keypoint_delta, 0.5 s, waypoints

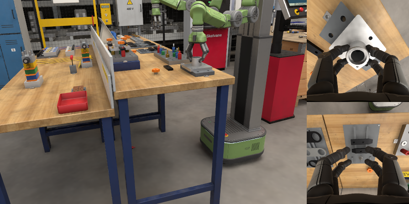R 18 155 2094, 0 100 0, 27 0 -96, 36, tips 19 -26 146, 18 26 147, -18 26 146, -18 -25 146. L 229 276 1319, 0 100 0, 86 0 -51, 35, tips 19 25 146, 18 -26 146, -18 -26 146, -18 26 146. Base. Camera 1225, -1 37 93, 100 4 0

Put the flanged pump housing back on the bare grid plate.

R500500499498500505501500496t500500500i500501500m500500500r500500500 L495455517487499507512499492t499471487i500542479m500542479r500459479 B500500500
